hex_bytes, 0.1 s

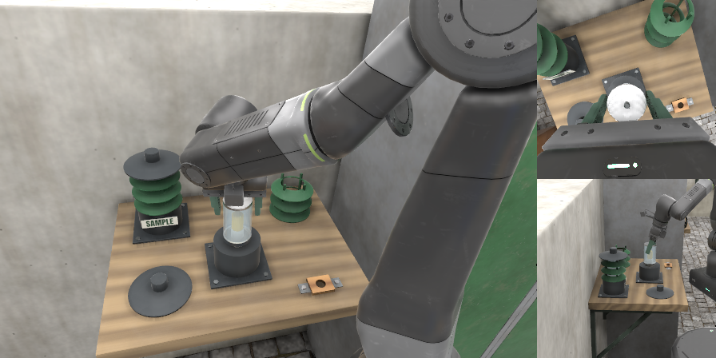R -35 444 543, 3 95 33, 100 -4 1, 68. Camera 596, 3 56 83, 100 -6 0

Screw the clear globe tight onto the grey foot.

7FD8078018167D85D361B
